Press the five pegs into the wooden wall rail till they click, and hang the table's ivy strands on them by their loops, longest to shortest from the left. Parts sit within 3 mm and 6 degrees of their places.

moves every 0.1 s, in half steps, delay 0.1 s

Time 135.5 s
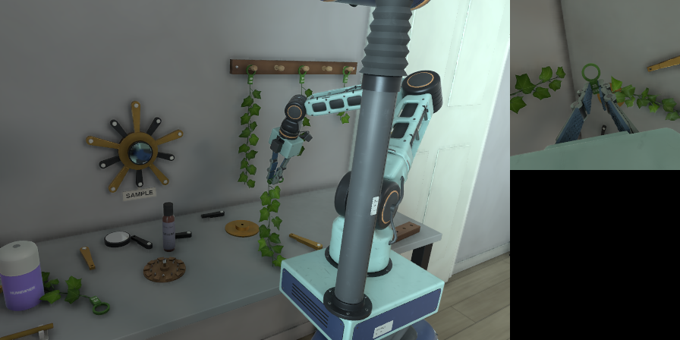C519 R518615561481592535565538435017e606531494

R508444514527476501500
R510444515528476500500
R510444515529476498500
R511442518530478496500e530502467
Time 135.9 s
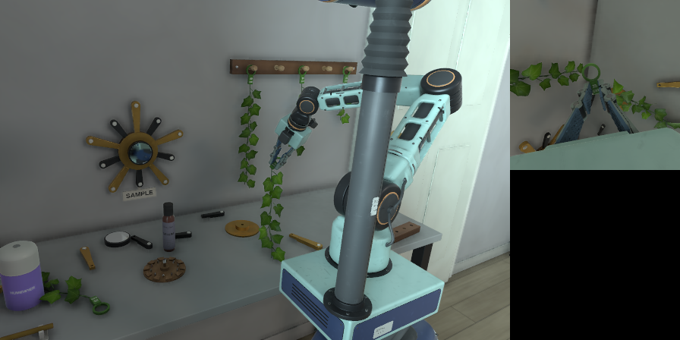C519 R520602564472583549575551458017e613529485

R511444518530480496500
R512444519530480496500
R512444519531480495500
R514442520532480493500
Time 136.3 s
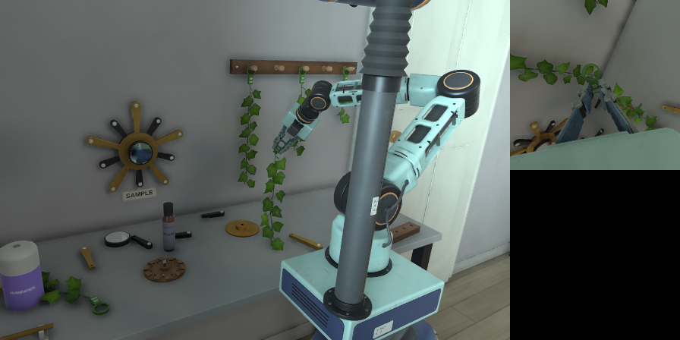C519 R522591567466572560581555480017e620529478

R513442521533482494500e528514475
R513444521533484494500
R513446521532484493500
R515446522533484491500
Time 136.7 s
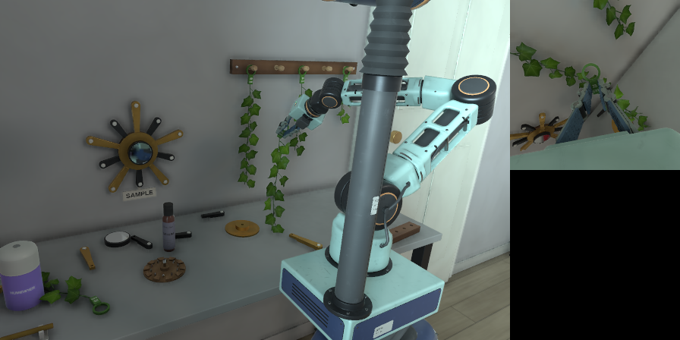C519 R525577572459556572585552508017e625531472

R515444522534486492500
R515444522534488492500
R514444524534490489500e517522494
R511446525534492489500
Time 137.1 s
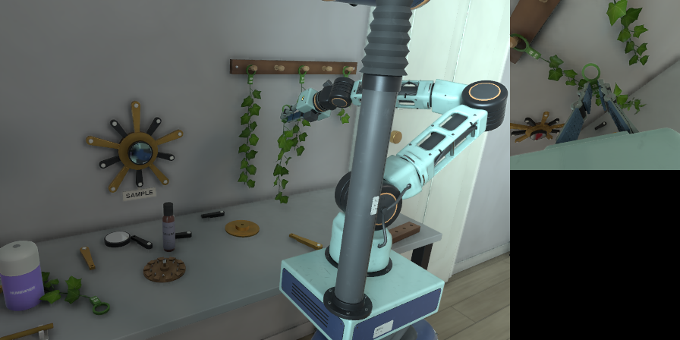C519 R528566577455542579586543527017e629534467

R511446525535492490500
R510444527536492489500
R509444528536494489500
R508446530534496489500
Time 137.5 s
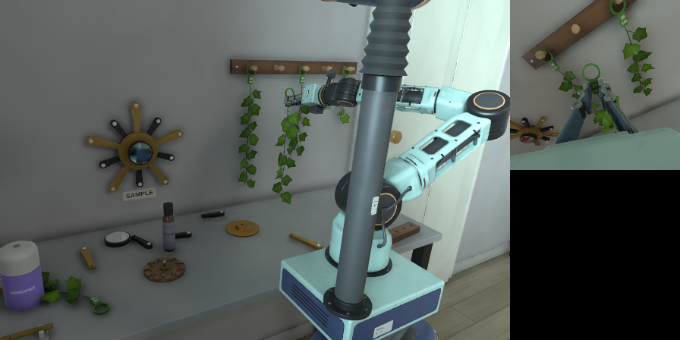C519 R530554582452524584587526542017e633539468

R505442535535496490500
R500440541534498489500
R492452546523500492500
R486466540511500497500
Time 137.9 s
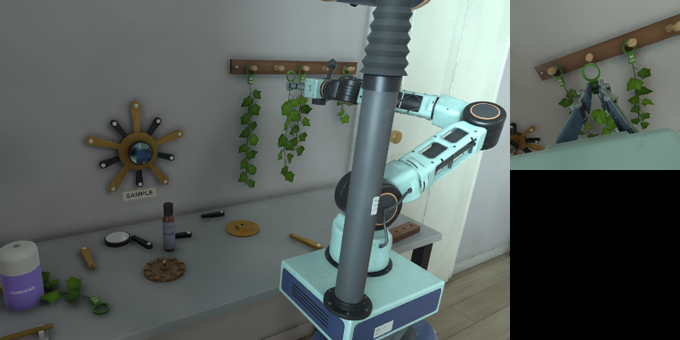C519 R532540591450504587587504550017e633547474

R489482524504500500500
hold
hold
hold
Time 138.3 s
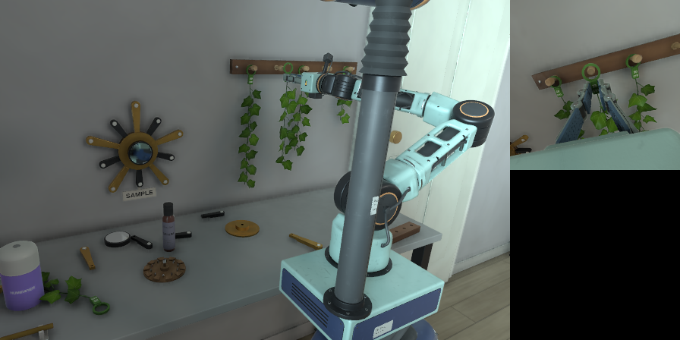C519 R530535597450500587587500550017e631547479

hold
hold
hold
hold
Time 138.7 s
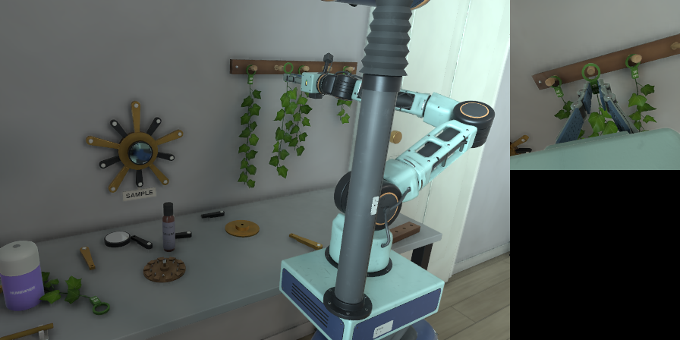C519 R530535596450500587587500550017e631547479

hold
hold
hold
hold
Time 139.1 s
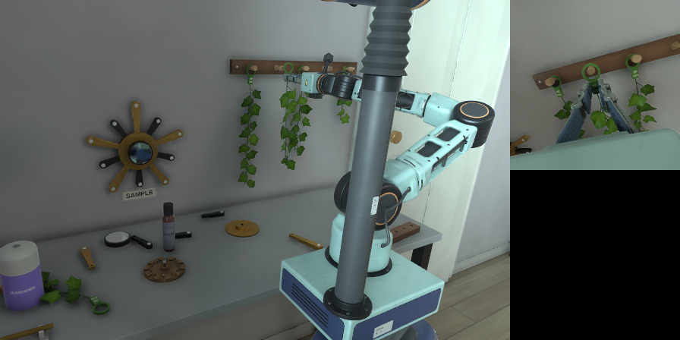C519 R530535596450500587587500550017e631547479

hold
hold
hold
hold
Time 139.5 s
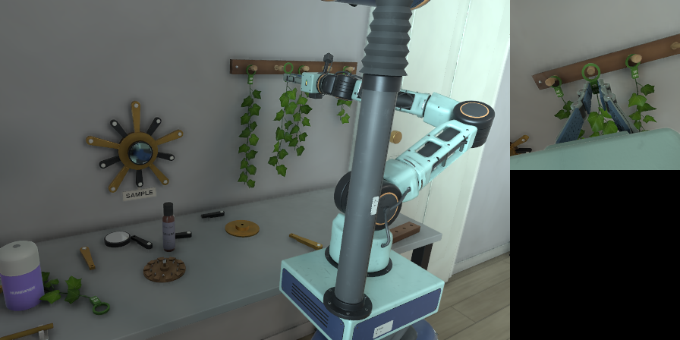C519 R530535596450500587587500550017e631547479

hold
hold
hold
R490504513
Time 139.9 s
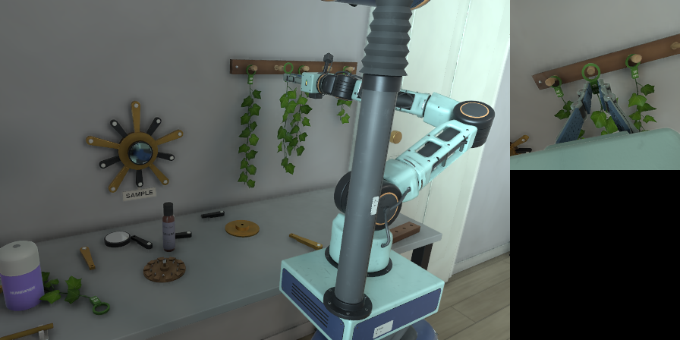C519 R530535596450500587587500550017e631547479

R482506524
R478506531
R479502532
R480500530e481512533
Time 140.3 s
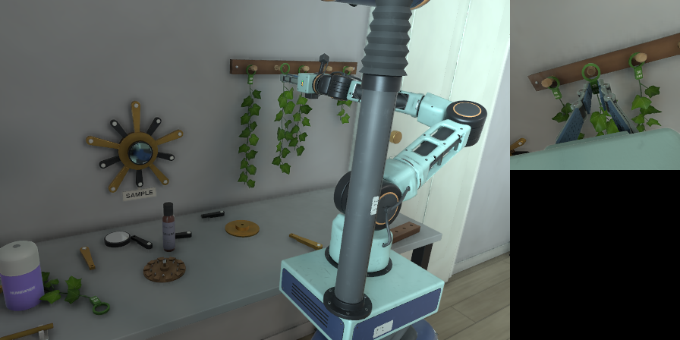C519 R526536601450500587587500550017e628547484

R480500530e479510532
R484504528
R488510521
R493512512
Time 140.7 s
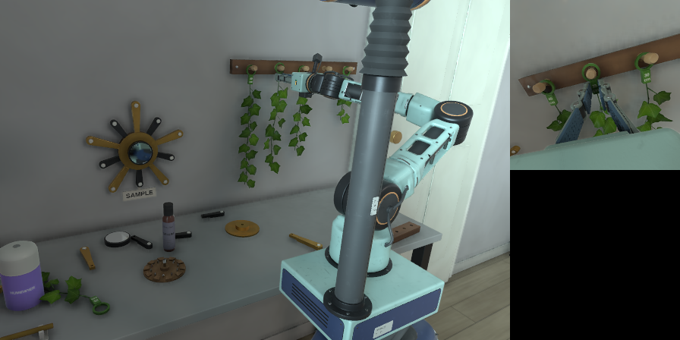C519 R523536607450500587587500550017e623549490

R496510507
R501506503
R502502501
hold
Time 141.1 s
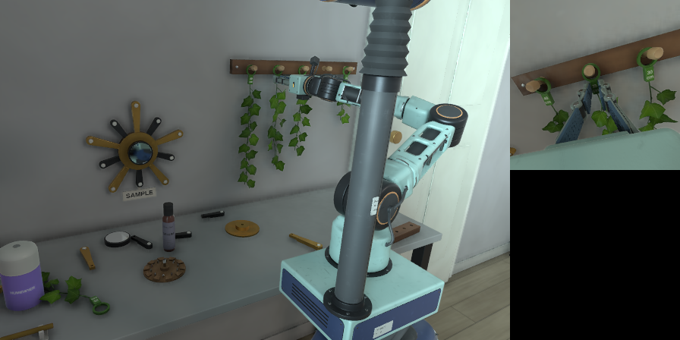C519 R521539610450500587587500550017e623551493

hold
hold
hold
hold
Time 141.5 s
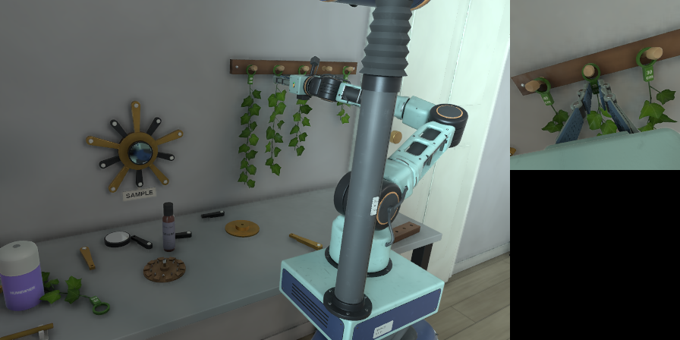C519 R521539610450500587587500550017e623551493

hold
hold
hold
hold
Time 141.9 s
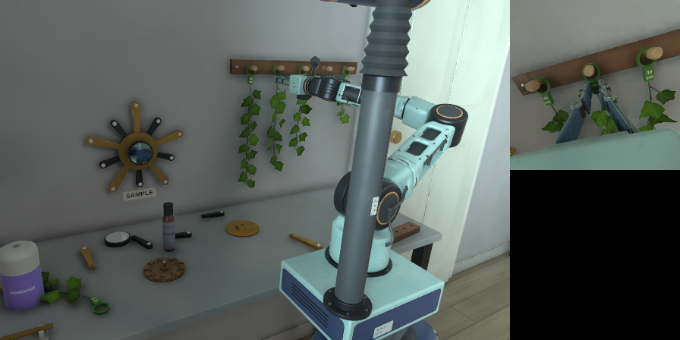C519 R521539610450500587587500550017e623551493

hold
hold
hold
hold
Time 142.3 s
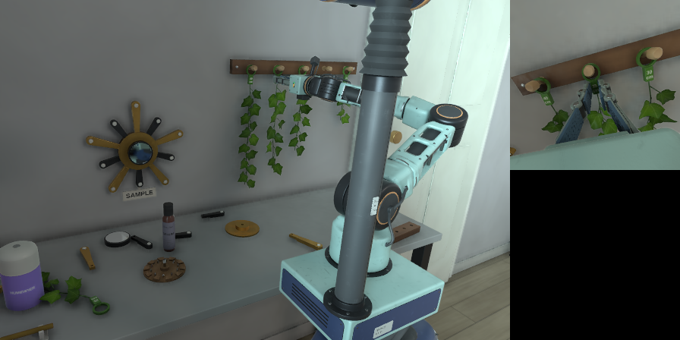C519 R521539610450500587587500550017e623551493

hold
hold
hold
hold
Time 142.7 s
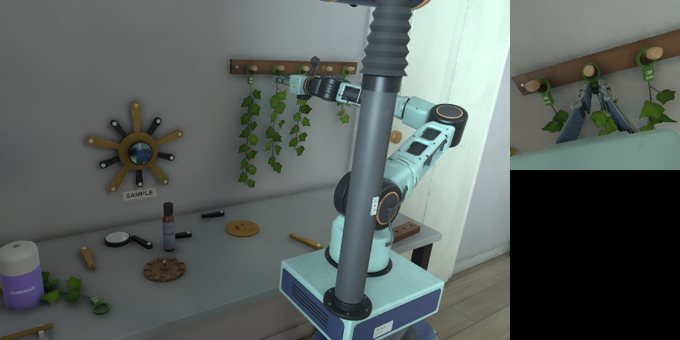C519 R521539610450500587587500550017e623551493

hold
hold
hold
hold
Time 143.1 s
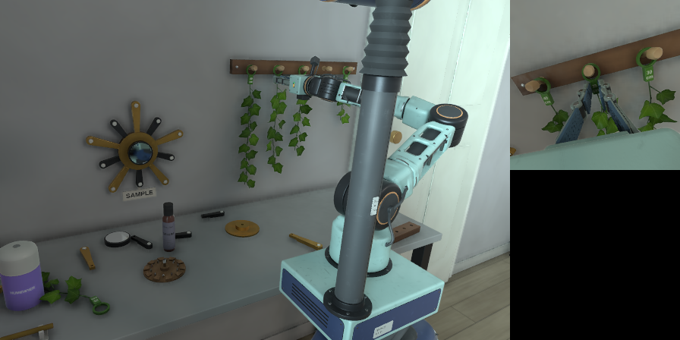C519 R521539610450500587587500550017e623551493

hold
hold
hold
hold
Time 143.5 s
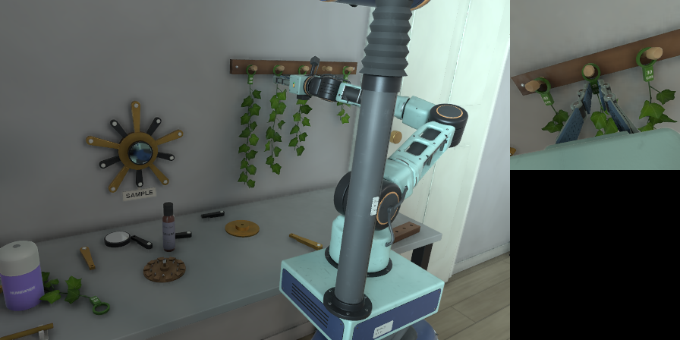C519 R521539610450500587587500550017e623551493

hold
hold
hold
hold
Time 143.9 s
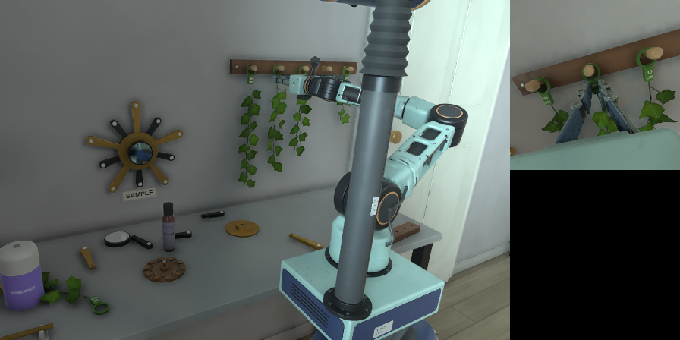C519 R521539610450500587587500550017e623551493

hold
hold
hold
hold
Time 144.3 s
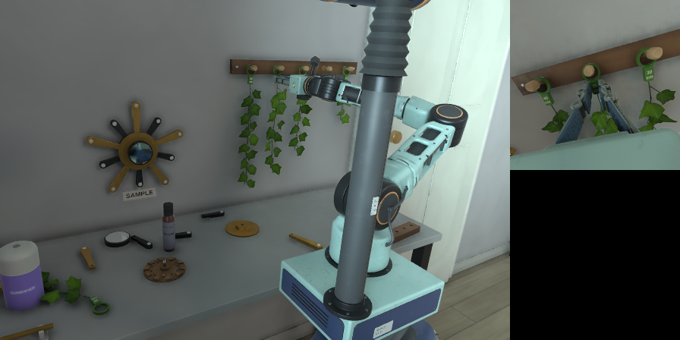C519 R521539610450500587587500550017e623551493

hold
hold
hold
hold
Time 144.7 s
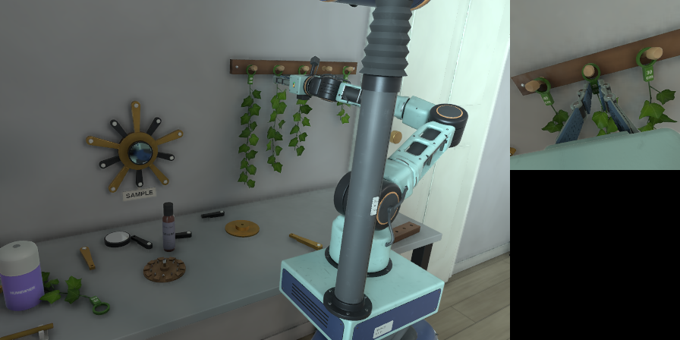C519 R521539610450500587587500550017e623551493

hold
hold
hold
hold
